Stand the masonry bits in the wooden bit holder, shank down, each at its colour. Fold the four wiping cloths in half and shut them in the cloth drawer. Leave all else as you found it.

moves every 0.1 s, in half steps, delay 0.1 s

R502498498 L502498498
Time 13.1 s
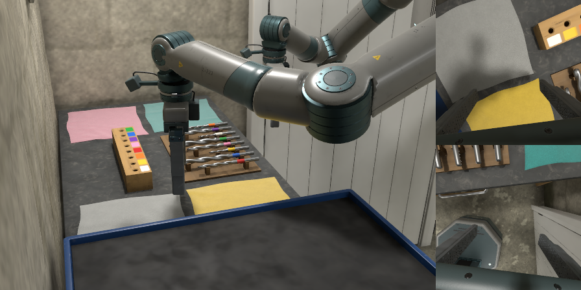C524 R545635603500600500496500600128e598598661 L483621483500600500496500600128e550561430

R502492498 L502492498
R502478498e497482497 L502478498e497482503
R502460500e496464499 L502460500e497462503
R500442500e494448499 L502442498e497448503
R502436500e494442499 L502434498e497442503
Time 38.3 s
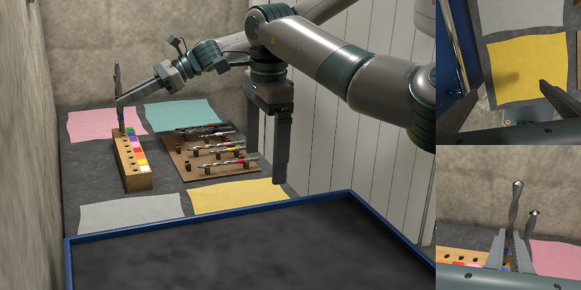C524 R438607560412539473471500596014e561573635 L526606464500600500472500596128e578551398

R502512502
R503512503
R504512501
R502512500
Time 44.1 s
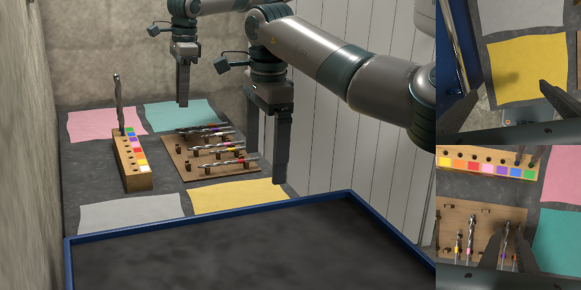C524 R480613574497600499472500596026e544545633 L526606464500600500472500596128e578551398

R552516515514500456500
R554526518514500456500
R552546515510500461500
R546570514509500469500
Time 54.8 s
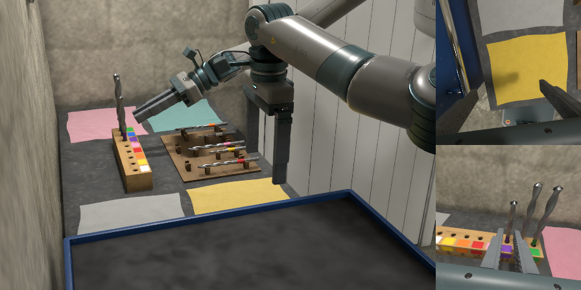C524 R451614554415545474472500596021e564577635 L526606464500600500472500596128e578551398

R573482505514500454500
R563486501514498454500
R557490500514498452503
R555492500514498452500
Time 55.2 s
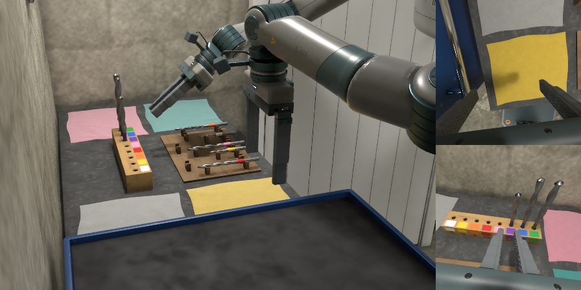C524 R463612555430568479472500596022e558564641 L526606464500600500472500596128e578551398

R554492497514500452500
R554494495514500452500
R553496493514500454500
R553498493514500454500e456456458
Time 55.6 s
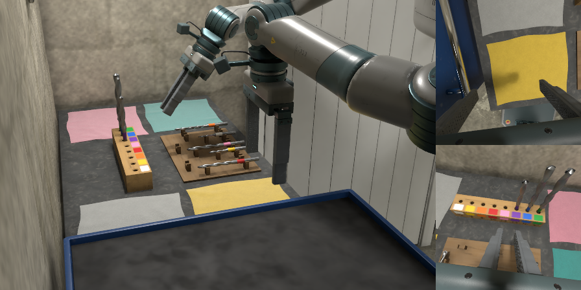C524 R471611555449585485472500596024e551557637 L526606464500600500472500596128e578551398

R553500491514500454500
R551500492514500454500
R551502490514500452500
R551502490514500452500
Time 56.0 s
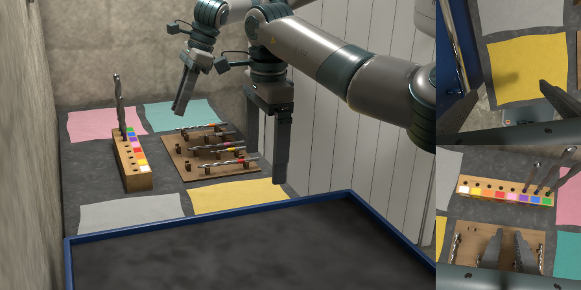C524 R478612554469594491472500596024e546553632 L526606464500600500472500596128e578551398

R552502488514500454500
R552504488514500454500
R551506490514500454500
R553508493514500454500
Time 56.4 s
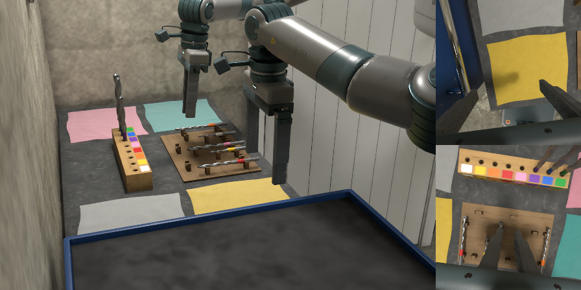C524 R487613552497600499472500596024e540549620 L526606464500600500472500596128e578551398

R555510493512500453500
R556516496512500455500
R558526498514500456500
R554548503512500462500
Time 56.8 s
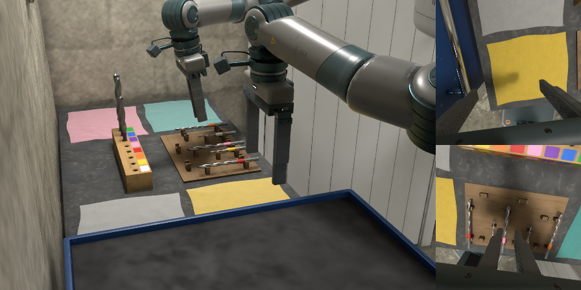C524 R495615551522597506472500596024e538549610 L526606464500600500472500596128e578551398

R550568507509498469500
R537580508506500481500
R525582507503500488500
R515572507
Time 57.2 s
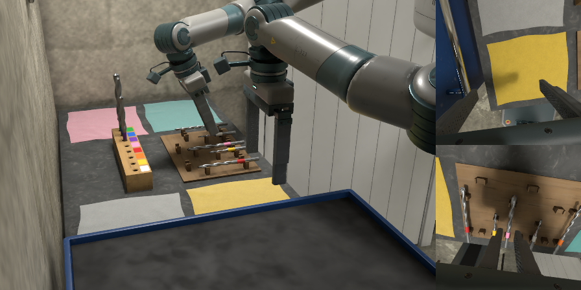C524 R501625551535593510471500596024e539552604 L526606463500600500472500596128e578551398

R509560504
R505544503
R502530502e499504484
hold
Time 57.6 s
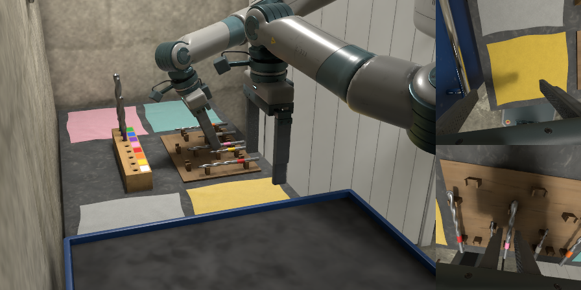C524 R502635552537592510472501596024e541557600 L526606464500600500472500596128e578551398

R502506502
hold
hold
hold
R504498501500500500476
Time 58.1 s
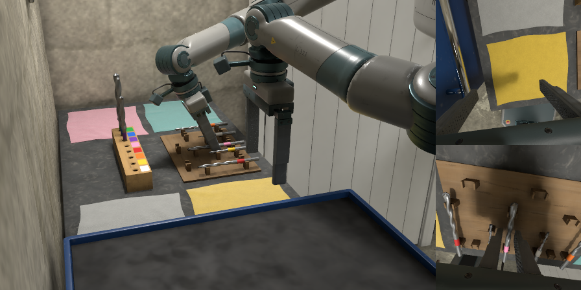C524 R502636552536593510472500596024e541557600 L526606464500600500472500596128e578551398

hold
hold
hold
R502498502
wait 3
R502482502
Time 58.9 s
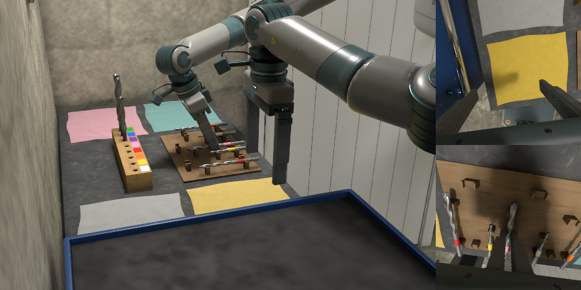C524 R502636552536593510471500596010e541557600 L526606464500600500472500596128e578551398

R500466502500500502500
R494438501499500506500
R484418499497498512500
R468404497493500521500
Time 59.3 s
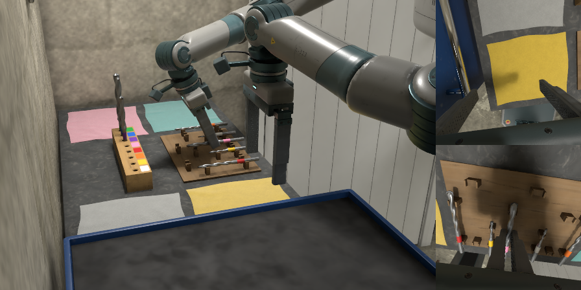C524 R502633552535593510471500596010e540556602 L526606464500600500472500596128e578551398

R454406496491500531500
R445418499488500536500
R443432498487500540500
R444444496487500542500
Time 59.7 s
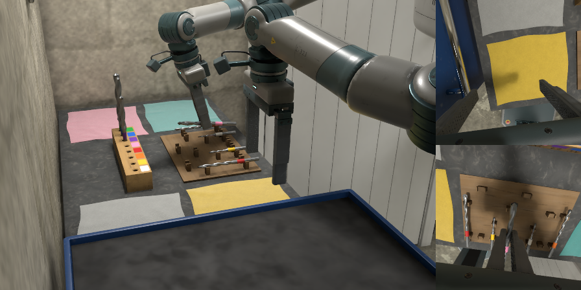C524 R494617551519598506471500596010e538549612 L526606464500600500472500596128e578551398

R446452497486500544500
R449458497486500544500e507488553
R453460498486500544500
R455462499486500544500
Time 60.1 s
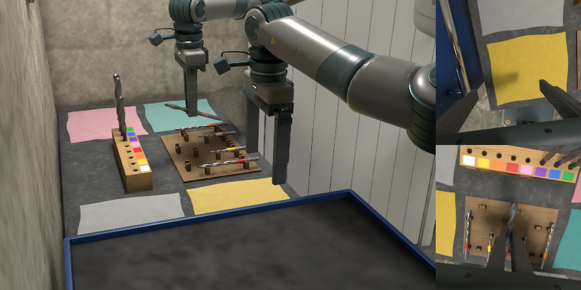C524 R486611550498600500471500596010e539547618 L526606464500600500472500596128e578551398

R457466499486500544500
R459468499486500544500
R463470500486500544500
R464472498486500544500
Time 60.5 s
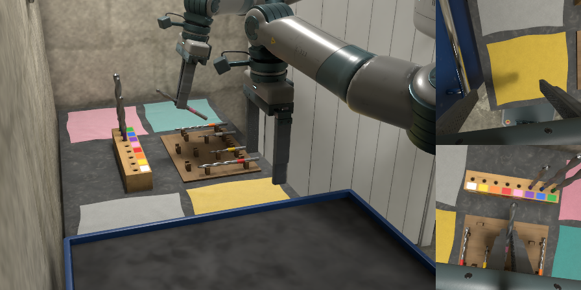C524 R478605550471596492471499596010e543548628 L526606464500600500472500596128e578552398

R465474501486498544500
R465476501486498544500
R463476500486500544500
R462478498485500544500
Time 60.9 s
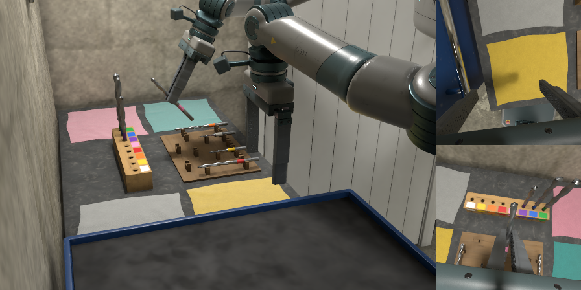C524 R472601550450585485471499596010e547552635 L526606464500600500472500596128e578552398

R460482496485500544500
R456484495486500544500
R452486494486500544500e529540510
R443490490486500546500e527544498
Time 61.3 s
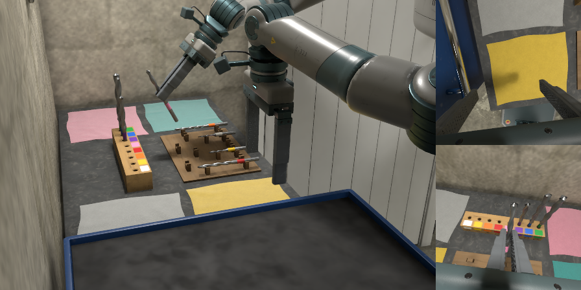C524 R466599549434572480471500596010e551556637 L526606464500600500472500596128e578552398

R432496485486500544500
R417508478489498543500
R407520474489500541500
R419536477491500533500
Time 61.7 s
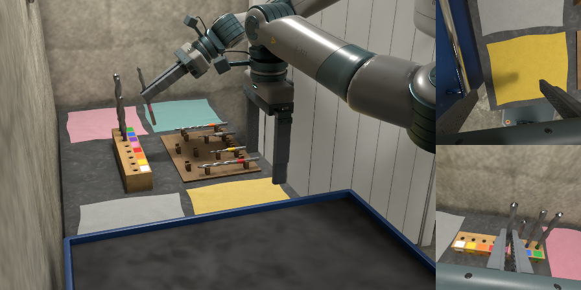C524 R453599546417551475471500596010e555566634 L526606464500600500472500596128e578551398

R439546481493500525500
R465546491
R484538497e506524473
R496522501e501510486
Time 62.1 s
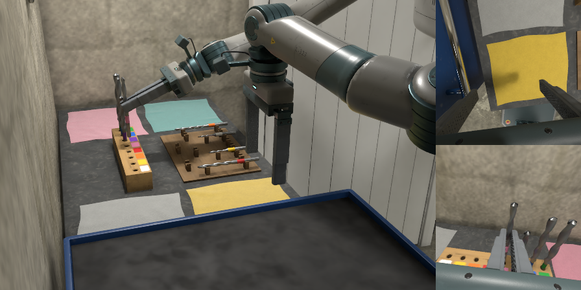C524 R444605543412539473471500596010e557572628 L526606464500600500472500596128e578551398

hold
hold
hold
hold
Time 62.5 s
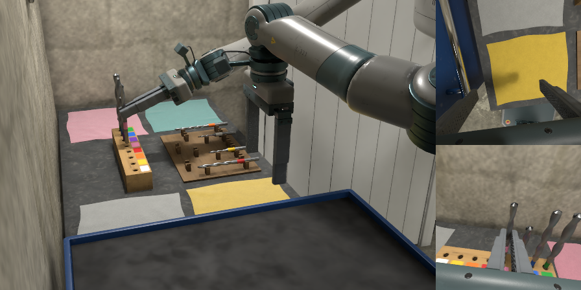C524 R443608543412538473471500596010e557574626 L526606464500600500472500596128e578551398

R502498500
R502500500
R500504500
R502508500
R502510500
R502512502
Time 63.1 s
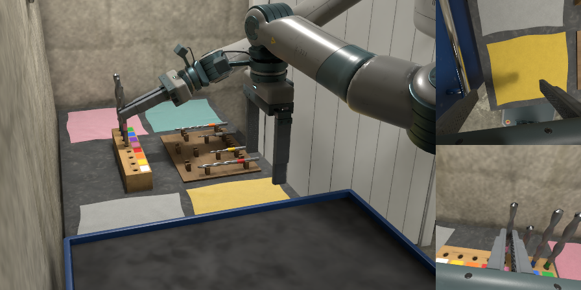C524 R443609543412538473471500596010e557574626 L526606464500600500472500596128e578551398

R502512502
R502514502
R502514500
R502514500
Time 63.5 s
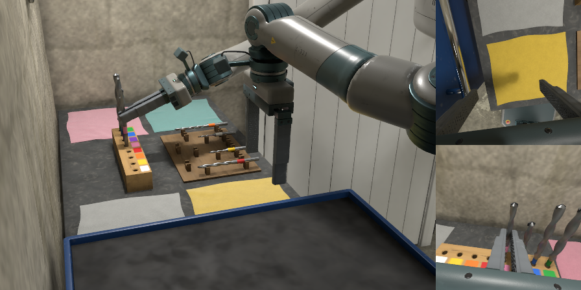C524 R443611543412538473471500596010e558575625 L526606464500600500472500596128e578551398

R502514500
R504512501
R504512501
R502512500
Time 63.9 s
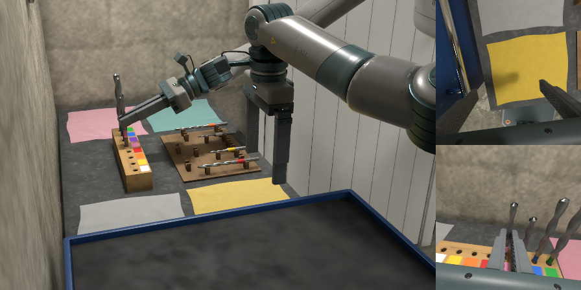C524 R443614543412538473471500596010e559576624 L526606464500600500472500596128e578551398

R502514502
R502514502
R502512500
R502512500
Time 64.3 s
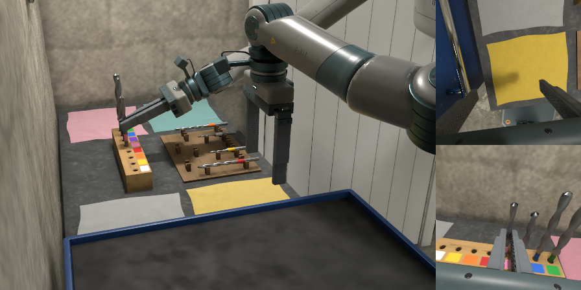C524 R443616543412538473471500596010e560578623 L526606464500600500472500596128e578551398

R502512500
R504514501
R504512501
R502498500
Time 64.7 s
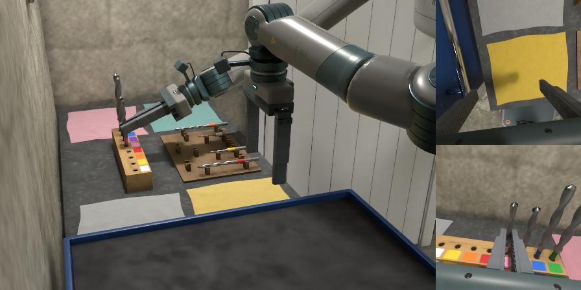C524 R443618543412538473471500596010e560579622 L526606464500600500472500596128e578551398

hold
hold
hold
hold
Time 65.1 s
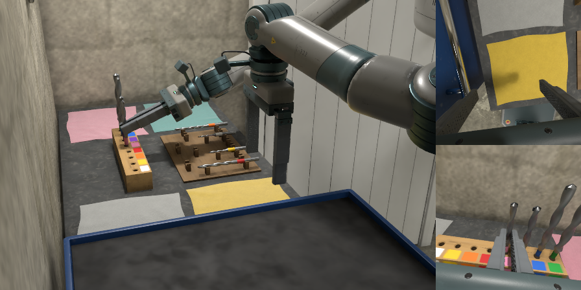C524 R443618543411538473471500596010e560579622 L526606464500600500472500596128e578551398

hold
R502498500500500500510
R502498500500500500509
hold
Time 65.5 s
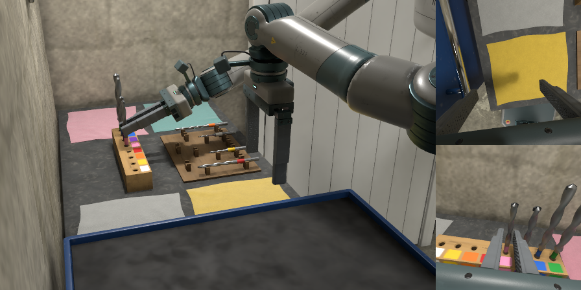C524 R443619543412538473471500596020e560579622 L526606464500600500472500596128e578551398

hold
hold
hold
hold
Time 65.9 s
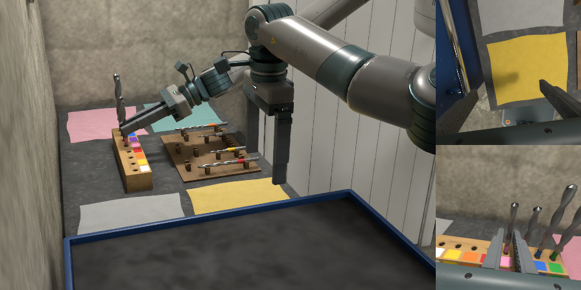C524 R443618543412538473471500596019e560579622 L526606464500600500472500596128e578551398

hold
hold
R515492505
R529486508
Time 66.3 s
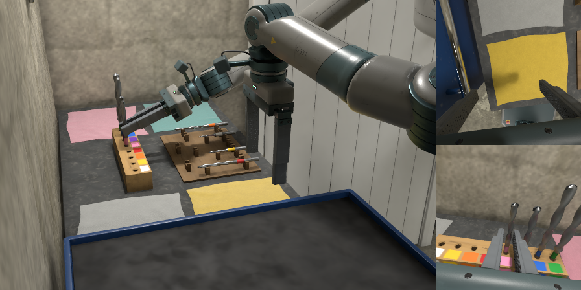C524 R443618543411538473471500596019e560579622 L526606464500600500472500596128e578551398

R552478513501500494500
R571472513503500486500
R583470512505500475500e491464553
R589472505509500465503e476450544
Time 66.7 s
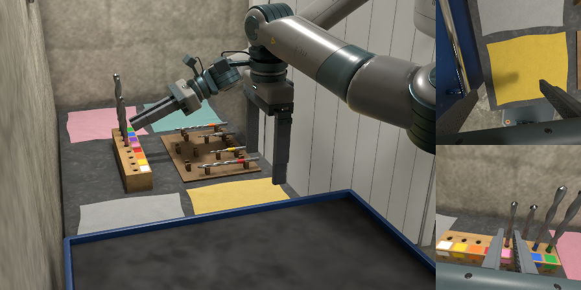C524 R450615545413542474471500596019e562579627 L526606464500600500472500596128e578551398

R584478498511500459500e464442527
R577484492514500456500
R570488488514500454500
R565490485514498452500
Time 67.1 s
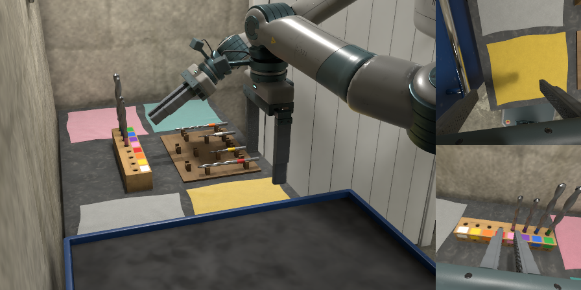C524 R463612544423560477472501596022e559571633 L526606464500600500472500596128e578551398

R561492482514498452500
R559494480514498452500
R560496476514500452500
R558498476514500452503
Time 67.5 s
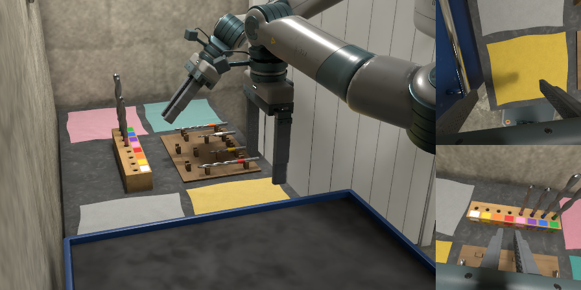C524 R472611542441579482472500596022e552564630 L526606464500600500472500596128e578551398

R559498472514500454500
R559498472514500454500e460464436
R560502470514498454500
R558502469514498454500
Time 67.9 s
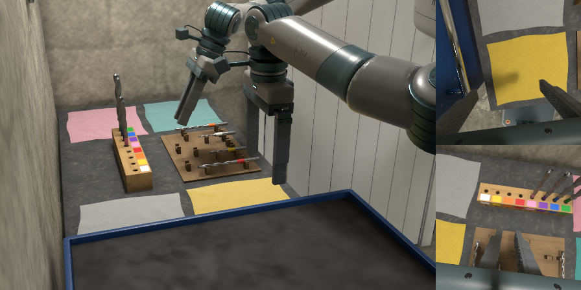C524 R481612537463592489472500596025e546559622 L526606464500600500472500596128e578551398

R558504467514500454500
R558504467514500454500
R558504467514500454500
R558504467514500454500
